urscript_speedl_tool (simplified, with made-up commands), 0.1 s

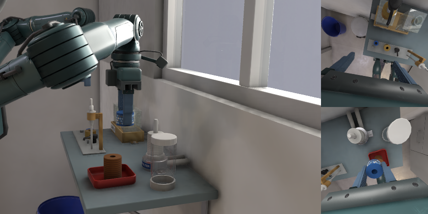R -80 189 838, -1 100 -1, 32 0 -95, 41. L -256 149 1221, 0 100 0, 35 0 -94, 110. Base. Camera 338, 0 19 98, 100 -2 0

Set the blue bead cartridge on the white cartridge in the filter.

right: speedl(in_tool([0.171, -0.075, -0.099, 0.00, 0.00, 0.00]), a=5)
right: rq_move(193)
left: speedl(in_tool([0.000, 0.000, 0.000, 0.00, 0.00, 0.00]), a=5)
left: rq_move(0)
set_base([0.000, 0.000, 0.00])
